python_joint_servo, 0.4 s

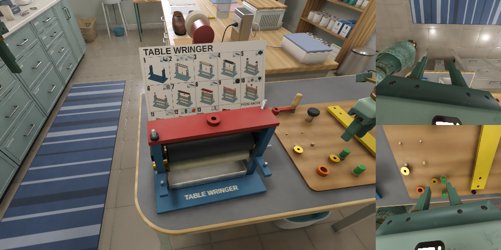R joints 111 53 -111 73 -110 96 -34, 574 -415 114, -1 -1 -100, 39 -92 1, 39. L joints 141 64 -117 83 -120 127 -116, 496 463 286, 0 1 -100, 100 5 0, 54. Torso joints 262. Base. Head 7 45. Camera 179 10 498, 70 8 -71, 12 -99 0
right.servo_j([1.943, 0.928, -1.935, 1.281, -1.918, 1.681, -0.587])
right.gripper.move(0.039)
left.servo_j([2.453, 1.121, -2.044, 1.442, -2.102, 2.217, -2.032])
left.gripper.move(0.054)
torso.move(0.262)
base.move(0.000, 0.000, 0.000)
head.move(0.117, 0.791)

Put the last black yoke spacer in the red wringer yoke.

right.servo_j([1.883, 1.060, -1.947, 1.173, -1.900, 1.628, -0.724])
head.move(0.118, 0.791)
